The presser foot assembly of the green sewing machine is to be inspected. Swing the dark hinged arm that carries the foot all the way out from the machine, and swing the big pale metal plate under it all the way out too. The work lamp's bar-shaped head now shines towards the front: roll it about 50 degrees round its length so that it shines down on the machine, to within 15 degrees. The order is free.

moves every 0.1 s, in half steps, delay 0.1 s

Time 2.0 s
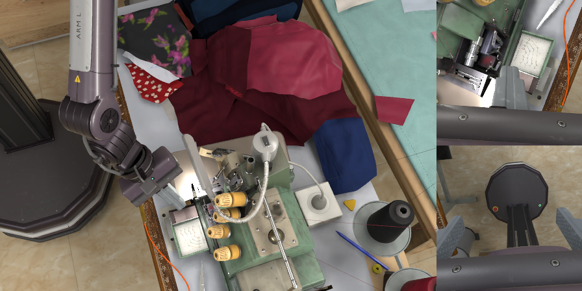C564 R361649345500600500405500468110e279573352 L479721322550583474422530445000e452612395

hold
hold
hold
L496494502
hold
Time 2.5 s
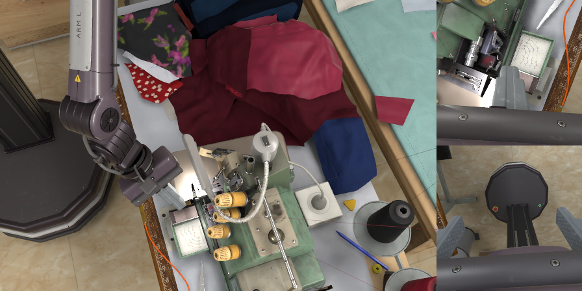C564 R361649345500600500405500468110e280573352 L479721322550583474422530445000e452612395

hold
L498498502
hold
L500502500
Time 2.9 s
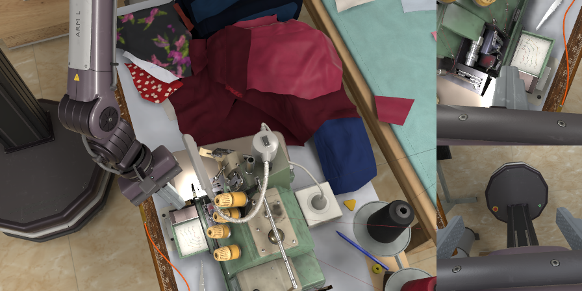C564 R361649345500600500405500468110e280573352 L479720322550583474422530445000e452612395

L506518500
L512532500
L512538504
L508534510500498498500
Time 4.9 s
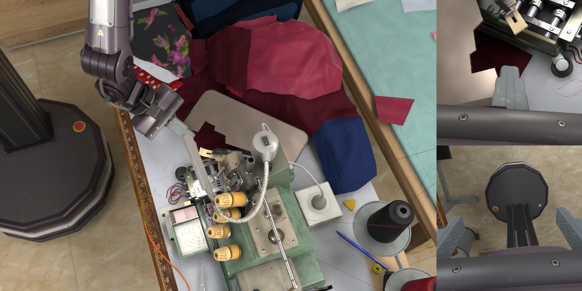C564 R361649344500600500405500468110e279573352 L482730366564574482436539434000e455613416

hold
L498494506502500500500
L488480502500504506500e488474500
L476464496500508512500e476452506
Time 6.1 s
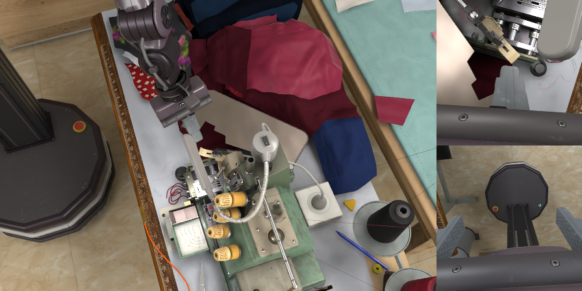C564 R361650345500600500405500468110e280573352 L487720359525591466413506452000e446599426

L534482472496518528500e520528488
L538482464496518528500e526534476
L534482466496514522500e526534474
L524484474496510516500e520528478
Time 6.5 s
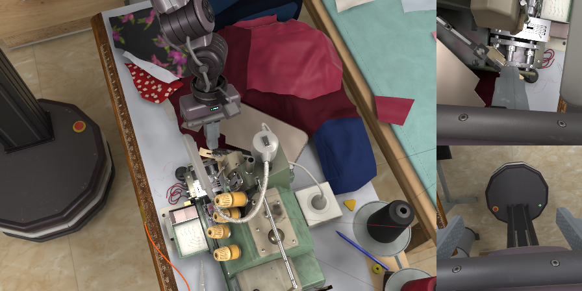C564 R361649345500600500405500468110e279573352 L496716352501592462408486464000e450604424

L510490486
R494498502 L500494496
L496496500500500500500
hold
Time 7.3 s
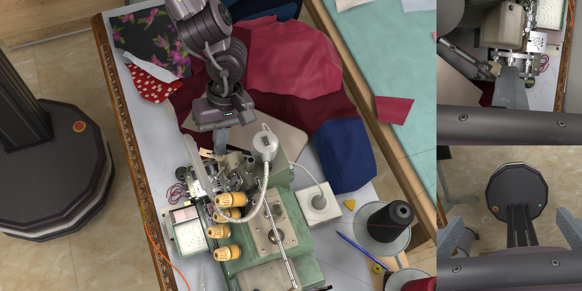C564 R361649345500600500405500468110e279572352 L498715349494592461408480467000e452607421

L496532490
L498534498498496502500
L502526512496492504500
L504512532494488506500
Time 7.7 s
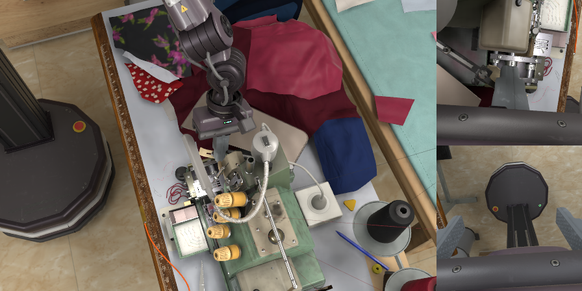C564 R361649345500600500405500468110e279572352 L498721348494592461408480466000e454611420

L507500546492484510500
L511496550490482512500
L515496550490480514500
L519496546490480514500
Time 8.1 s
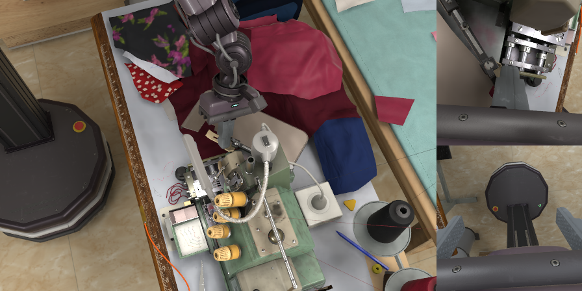C564 R361649345500600500405500468110e279572352 L501722358492588454415470456000e455614429

L523498542490480512500
L520498534492484510500
L518498528494490506500
L516496522496492504500
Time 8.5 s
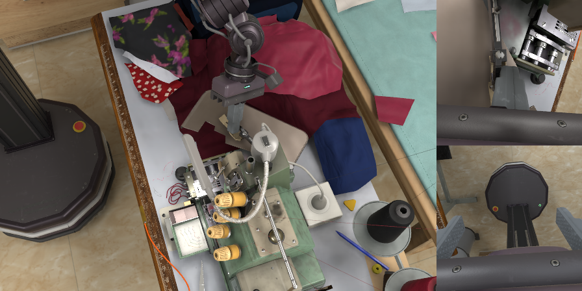C564 R361649345500600500405500468110e279572352 L505722365491585447424460448000e454617435

L514496520496492504500
L508498512
hold
hold
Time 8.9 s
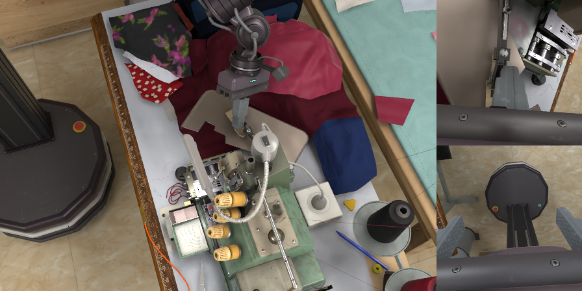C564 R360649344500600500405500468110e279572352 L508722368491582444428456446000e454619437

L504498508
L502494508502498500540
L496476502498500502540
L488456494494502504540
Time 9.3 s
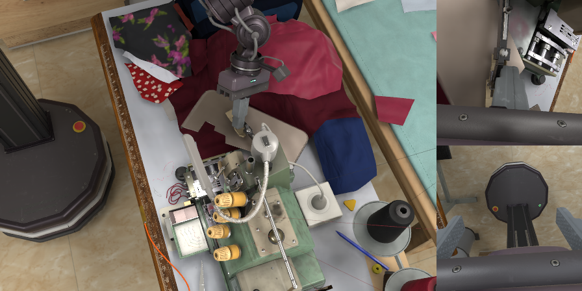C564 R361649345500600500405500468110e280572352 L508722368490582444429455446000e454619437

L474442480488504508540e490480506
L456438467484508514540
L443440451482510518500
L439440443478512520500
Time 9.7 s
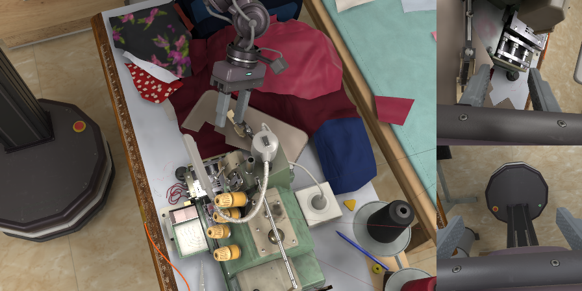C564 R361649345500600500405500468110e279573352 L501710363481575437431444454052e452615440

L435442441476514522500
L439448447476512522500
L456470465482510518500
L474492482486508512500
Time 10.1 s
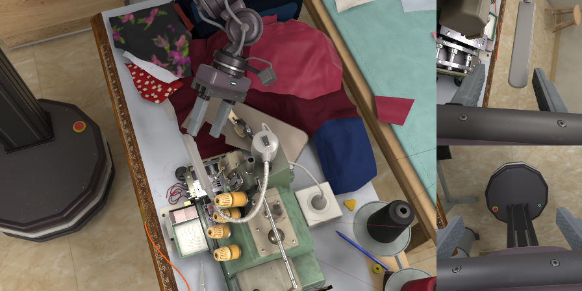C564 R361649345500600500405500468110e279573352 L489699350464559428438427471056e452619443

L488502492
hold
hold
hold
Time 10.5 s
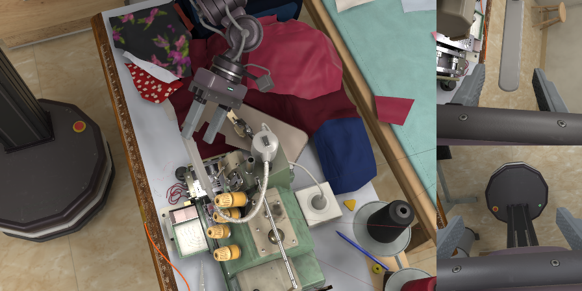C564 R361649345500600500405500468110e279573352 L487699348459555427440424476056e453623443

hold
hold
L498498504
hold
hold
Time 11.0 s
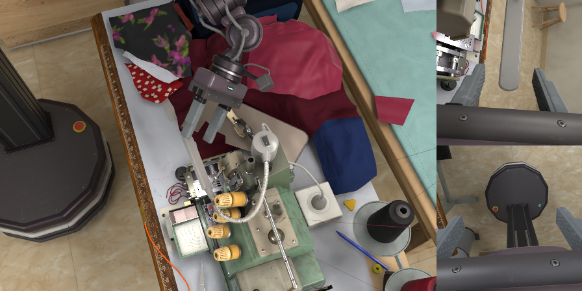C564 R361649345500600500405500468110e279573352 L487699349460555427440424476056e453622443

hold
L488508486
L480520470500500500484
L478526464
L480522468
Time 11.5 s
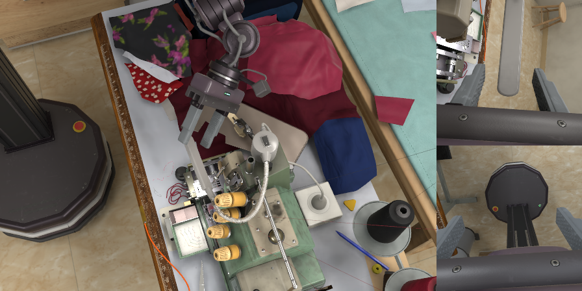C564 R361649345500600500405500468110e279573352 L485701346460555427440424476056e454624442

L486512482
hold
hold
L498496504500500500460
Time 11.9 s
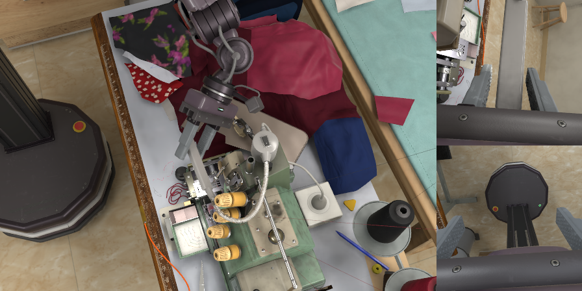C564 R361649345500600500405500468110e279573352 L482705341459555427440424476040e455627441

hold
hold
hold
L498500502500498498500
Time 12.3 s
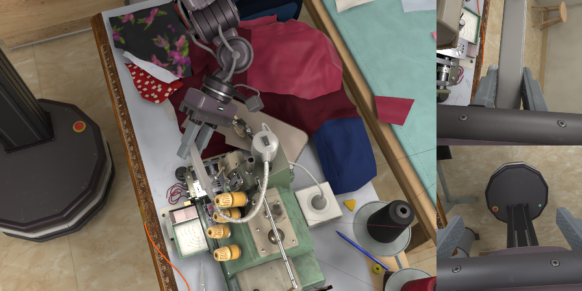C564 R361649345500600500405500468110e279573352 L482705341459555427440423476026e455627441

L500500502504500490500
L500502502508500482500
L502502502510500474500
L502502502512498468500e490454488
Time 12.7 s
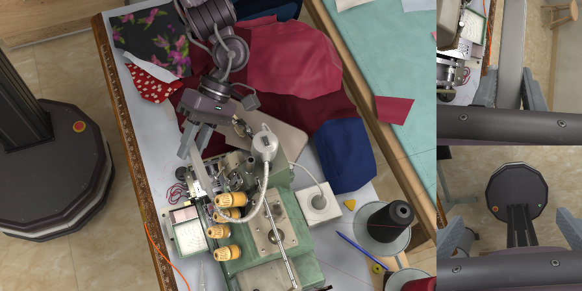C564 R361649345500600500405500468110e279573352 L483705341465561429433430473026e455624440

L504502504514498466500
L504502504514498464500
L504502504514498466500
L504502504514498466500
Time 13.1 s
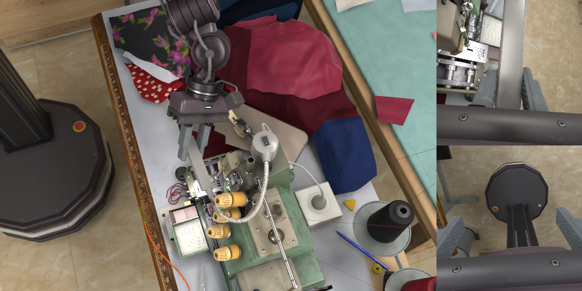C564 R360649345500600500405500468110e280572352 L484706341483575436418453467026e452614438

L504502504514500466500
L504500504514500466500
L504500502514500466500
L504500502514500466500e488470474
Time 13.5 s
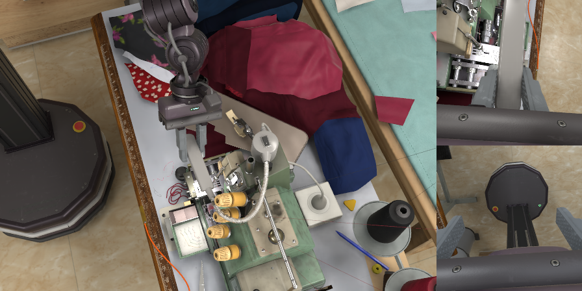C564 R361649345500600500405500468110e280572352 L485706342504583445409480464026e449606435

L502500502510500474500
L502498502508498482500
L500498502504500490500
hold
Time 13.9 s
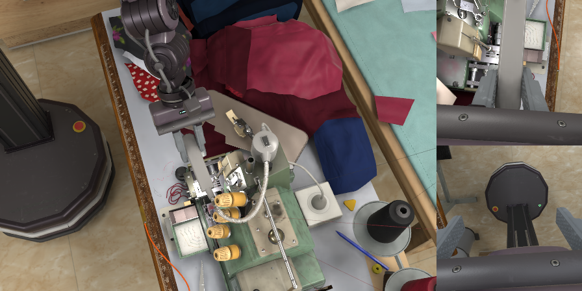C564 R361649345500600500405500468110e280573352 L486706342519585451407499463026e446601431

hold
L498498500500500500514
hold
hold
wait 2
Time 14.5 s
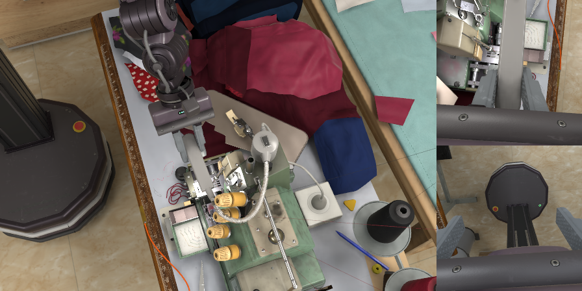C564 R361649345500600500405500468110e280573352 L486706342520585451407500463030e446600431

hold
L496496504500500500540
L492478514500498500540
L488458524500498500540
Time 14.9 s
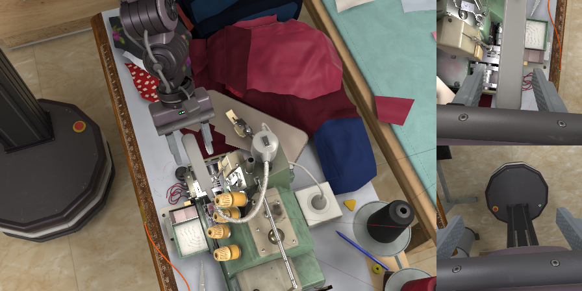C564 R361649345500600500405500468110e279573352 L486706343520585451407500463062e446600431

L482438536500500500540
L481424544500500500530e453472557
L481420548e457494577
L481424546e465512580
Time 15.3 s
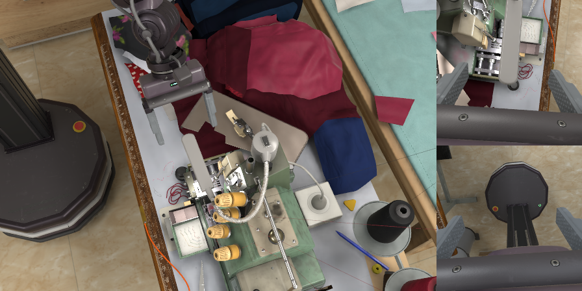C564 R360649345500600500405500468110e279573352 L482692351520585451407500462103e437594440

L484440536e475518562
L488458524e485516540
L492478512e494510520
hold
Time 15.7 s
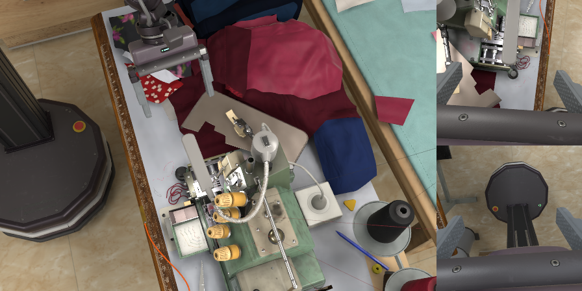C564 R361649345500600500405500468110e280573352 L480681357520585451407500462110e430596454

L496498500
hold
hold
hold
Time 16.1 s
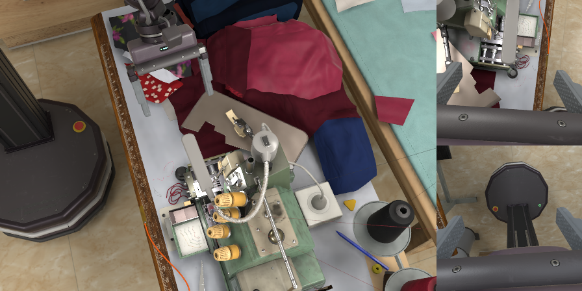C564 R361649345500600500405500468110e280573352 L480680357520585451407500462110e430597455

L498498502
hold
hold
hold
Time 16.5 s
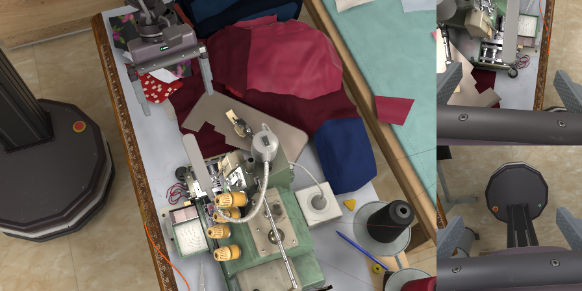C564 R361649345500600500405500468110e280573352 L480680358520585451407500462110e430597455

hold
hold
hold
hold
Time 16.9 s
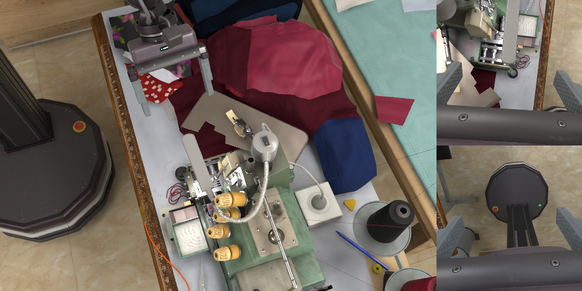C564 R361649345500600500405500468110e280573352 L480680358520585451407500462110e430597455

done
